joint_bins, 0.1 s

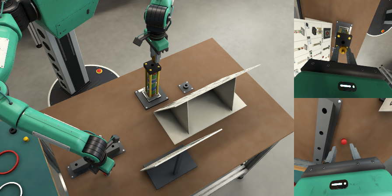R joints 91 45 -111 69 -82 71 -78, 704 -401 55, 0 0 -100, 98 18 0, 44. L joints 112 20 -106 90 111 -83 137, 600 41 274, 0 0 -100, -95 33 0, 24. Torso joints 605. Camera 1061 -548 1080, -36 42 -83, 76 65 0

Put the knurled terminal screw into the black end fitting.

128 128 128 128 128 128 128 103 128 127 128 128 128 128 129 18 128
